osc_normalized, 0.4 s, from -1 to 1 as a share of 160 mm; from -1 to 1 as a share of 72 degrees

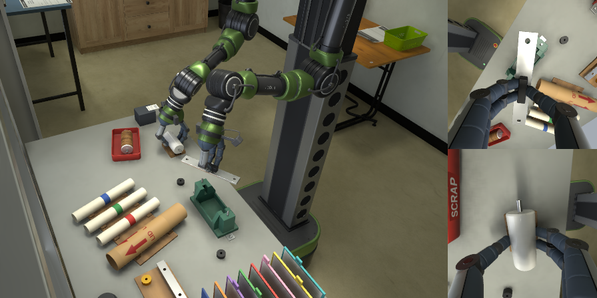R 459 -70 43, -4 0 -100, -100 0 4, 36, tips 0 -26 145, 12 27 146, -12 27 147. L 497 258 203, -6 -3 -100, 84 53 -7, 8, tips 0 13 145, 12 -12 146, -12 -12 145. Base. Camera 925 942 921, -44 -64 -63, -85 52 7

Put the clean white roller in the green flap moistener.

[0.014, 0.012, 0.435, 0.000, 0.000, 0.000, 0.66, 0.000, 0.000, 0.000, 0.000, -0.006, -0.003, 0.000, -0.006, 0.000, 0.000, 0.000, 0.000, 0.000, 0.000, 0.000, 1.00, 0.000, 0.000, 0.000, 0.000, 0.000, 0.000, 0.000, 0.000, 0.000, 0.000, 0.000, 0.000]
